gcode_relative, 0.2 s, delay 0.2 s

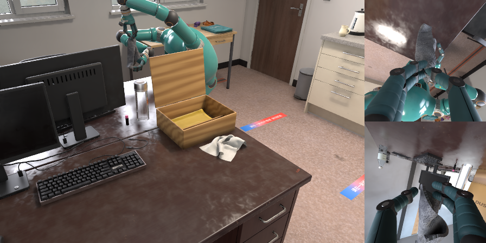R 524 91 162, 85 49 -19, -52 80 -30, 28, tips 0 -23 146, 12 22 147, -12 22 147. L 530 145 378, -21 -11 -97, 46 -89 1, 0, tips 0 8 145, 12 -3 146, -12 -3 147. Base. Camera 1264 1796 810, -48 -71 -51, -83 56 1

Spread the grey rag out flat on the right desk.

T1 G91 G1 X0.5 Y1.0 Z2.7 A0.0 B0.0 C0.0 S22.7
T1 M100 (thumb) 0.0 -2.3 0.6
